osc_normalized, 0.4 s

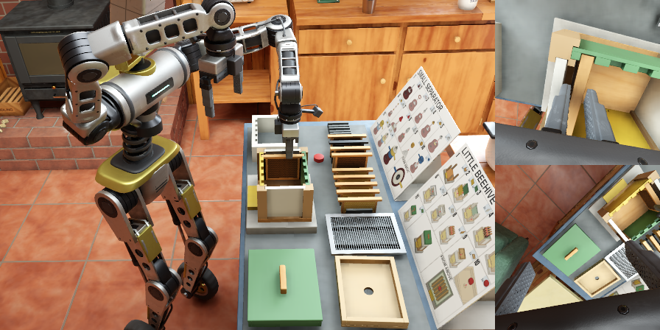R 394 -90 1307, 0 0 -100, 0 100 0, 110. L 427 187 987, 0 0 -100, 50 -86 0, 18. Base. Camera 963 -895 1877, -42 67 -61, 86 51 -4

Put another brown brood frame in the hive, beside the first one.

[0.000, 0.000, 0.000, 0.000, 0.000, 0.000, -1.00, 0.121, 0.332, 0.166, 0.000, 0.000, 0.000, 0.45, 0.000, 0.000, 0.000]
